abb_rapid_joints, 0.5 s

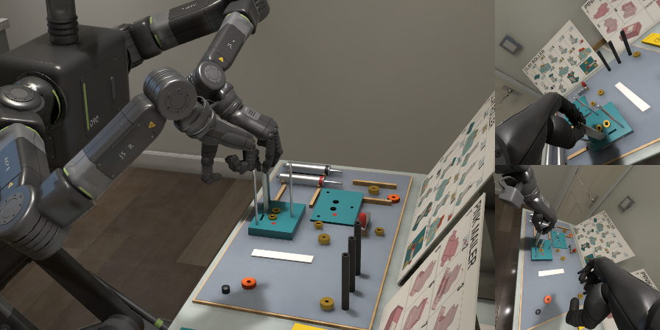R joints 72 53 -37 104 88 -89 -6, 482 -238 245, 0 0 -100, 64 77 0, 21, tips 17 22 107, 17 72 108, 6 44 74, -10 40 66, -21 39 60. L joints 115 18 -110 117 59 -81 107, 458 17 144, 9 5 -99, -99 -4 -10, 0, tips 16 -38 124, 24 -52 125, 7 -52 125, -10 -43 56, -22 -42 51. Torso joints 250. Base. Camera 895 -1253 821, -31 84 -45, 94 32 -6
T_ROB_R: MoveAbsJ [72.4,53.0,-37.4,103.9,88.1,-89.4,-6.0], vmax, fine, tool0;
T_ROB_R: g_MoveTo 20.5;
T_ROB_R: Set_thumb [16.6,22.3,106.7];
T_ROB_R: Set_index [16.8,72.0,108.0];
T_ROB_R: Set_middle [6.4,43.7,74.2];
T_ROB_R: Set_ring [-9.7,39.9,65.9];
T_ROB_R: Set_little [-21.4,38.8,59.6];
T_ROB_L: MoveAbsJ [114.6,17.7,-109.9,117.1,59.1,-81.4,106.8], vmax, fine, tool0;
T_ROB_L: g_MoveTo 0.0;
T_ROB_L: Set_thumb [16.3,-38.1,123.5];
T_ROB_L: Set_index [24.1,-51.7,124.9];
T_ROB_L: Set_middle [7.0,-52.3,124.6];
T_ROB_L: Set_ring [-9.9,-42.8,56.1];
T_ROB_L: Set_little [-21.9,-41.7,50.9];
Set_torso [250.0];
Set_base [0.0,0.0,0.0];

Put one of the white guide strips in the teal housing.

T_ROB_R: MoveAbsJ [72.4,53.0,-37.5,103.9,88.1,-89.5,-6.0], vmax, fine, tool0;
T_ROB_R: g_MoveTo 20.8;
T_ROB_R: Set_thumb [16.3,21.9,107.1];
T_ROB_R: Set_index [16.8,72.0,107.9];
T_ROB_R: Set_middle [6.4,43.7,74.3];
T_ROB_R: Set_ring [-9.7,39.9,65.4];
T_ROB_R: Set_little [-21.4,38.3,59.3];
T_ROB_L: MoveAbsJ [114.3,17.9,-110.1,116.9,58.9,-81.1,106.5], vmax, fine, tool0;
T_ROB_L: Set_thumb [18.3,-52.6,118.5];
T_ROB_L: Set_index [21.7,-43.4,121.4];
T_ROB_L: Set_middle [5.9,-45.9,121.6];
T_ROB_L: Set_ring [-10.1,-42.2,55.9];
T_ROB_L: Set_little [-21.2,-40.9,51.6];
Set_base [0.1,-0.1,0.0];
